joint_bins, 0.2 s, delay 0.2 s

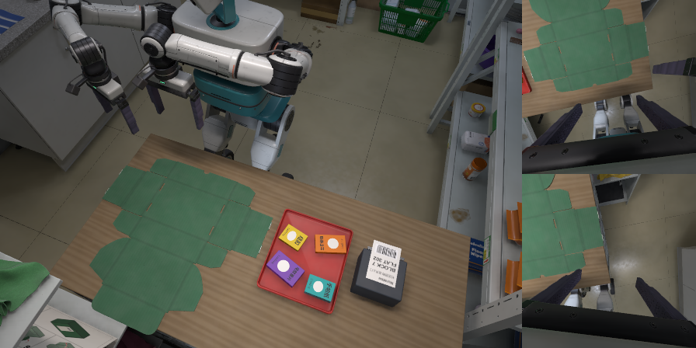R joints 116 46 -95 106 -69 98 -105, 416 -201 163, -1 0 -100, -25 -97 0, 128. L joints 123 15 -89 92 -57 97 -100, 373 13 233, 0 0 -100, 0 -100 0, 128. Torso joints 271. Base. Camera 894 547 1004, -48 -25 -84, -44 90 -1

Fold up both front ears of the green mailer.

128 128 128 128 128 128 128 255 128 127 128 127 128 128 128 255 128 130 128 134
